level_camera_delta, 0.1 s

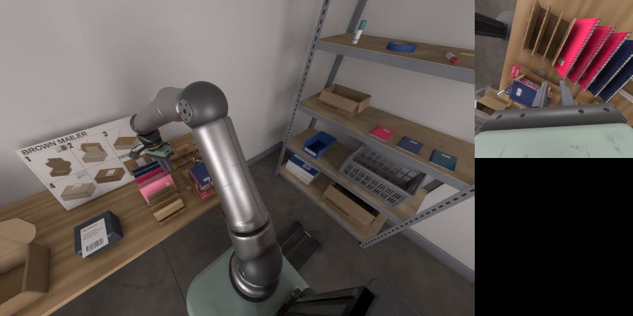R -313 546 460, 12 99 -9, -92 15 37, 23. Base. Camera 1491, 0 72 69, 100 0 0

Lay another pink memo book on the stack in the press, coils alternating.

R460499487500533495500 B500500500
